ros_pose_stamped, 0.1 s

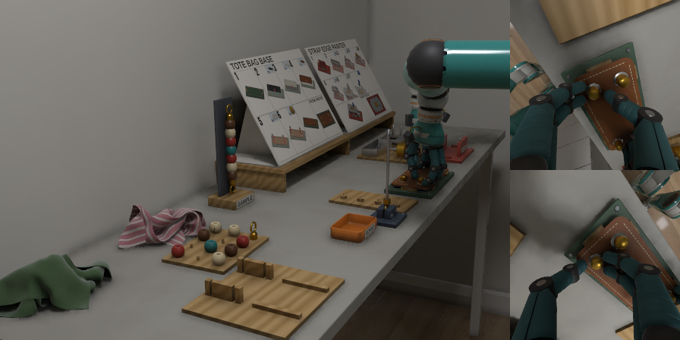R 433 -191 43, -1 0 -100, -63 78 1, 23, tips 0 -20 145, 12 20 146, -12 20 146. L 412 -40 43, 9 -7 -99, 81 -58 11, 26, tips 0 22 145, 12 -21 147, -12 -21 147. Base. Camera 273 1489 484, 34 -90 -27, -94 -35 -3
right_pose: {position: {x: 0.4325, y: -0.1906, z: 0.0430}, orientation: {x: 0.331, y: -0.943, z: -0.002, w: 0.003}}
right_gripper: {position: 0.0228}
right_thumb: {thumb_x: 0.0000, thumb_y: -0.0202, thumb_z: 0.1451}
right_index: {index_x: 0.0115, index_y: 0.0196, index_z: 0.1462}
right_middle: {middle_x: -0.0115, middle_y: 0.0198, middle_z: 0.1460}
left_pose: {position: {x: 0.4115, y: -0.0399, z: 0.0427}, orientation: {x: 0.888, y: 0.456, z: 0.024, w: 0.049}}
left_gripper: {position: 0.0261}
left_thumb: {thumb_x: 0.0000, thumb_y: 0.0221, thumb_z: 0.1452}
left_index: {index_x: 0.0115, index_y: -0.0210, index_z: 0.1468}
left_middle: {middle_x: -0.0115, middle_y: -0.0212, middle_z: 0.1467}
base: {forward: 0.0000, left: 0.0000, turn_left: 0.000}

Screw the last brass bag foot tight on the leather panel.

right_pose: {position: {x: 0.4324, y: -0.1904, z: 0.0420}, orientation: {x: 0.332, y: -0.943, z: 0.031, w: -0.012}}
right_gripper: {position: 0.0270}
right_thumb: {thumb_x: 0.0000, thumb_y: -0.0228, thumb_z: 0.1460}
right_index: {index_x: 0.0115, index_y: 0.0216, index_z: 0.1462}
right_middle: {middle_x: -0.0115, middle_y: 0.0213, middle_z: 0.1464}
left_pose: {position: {x: 0.4134, y: -0.0401, z: 0.0441}, orientation: {x: 0.889, y: 0.457, z: 0.000, w: 0.006}}
left_gripper: {position: 0.0222}
left_thumb: {thumb_x: 0.0000, thumb_y: 0.0196, thumb_z: 0.1452}
left_index: {index_x: 0.0115, index_y: -0.0171, index_z: 0.1468}
left_middle: {middle_x: -0.0115, middle_y: -0.0184, middle_z: 0.1468}
base: {forward: 0.0000, left: -0.0001, turn_left: 0.000}
